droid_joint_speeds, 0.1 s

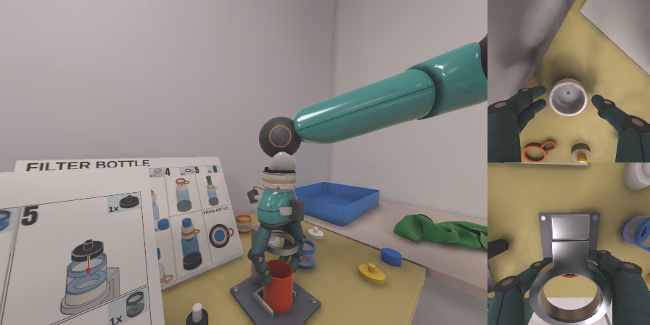R joints 100 51 -90 101 91 -72 130, 469 -111 71, 0 0 -100, 52 -85 0, 44, tips 0 -31 145, 12 30 146, -12 30 146. L joints 73 81 -74 82 -86 69 -102, 496 460 32, 1 0 -100, -50 -87 0, 69, tips 0 44 146, 12 -42 147, -12 -42 147. Torso joints 452. Base. Camera 196 -12 282, 99 -13 -7, -13 -99 0

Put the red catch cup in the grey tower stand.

[0.00, 0.00, 0.00, 0.00, 0.00, 0.00, 0.00, 0.77, 0.000, -0.048, 0.017, 0.000, 0.043, 0.018, 0.000, 0.044, 0.015, 0.00, 0.00, 0.00, 0.00, 0.00, 0.00, 0.00, 0.51, 0.000, -0.025, 0.000, 0.000, 0.026, 0.000, 0.000, 0.026, 0.000, 0.000, 0.000, 0.000, 0.00]
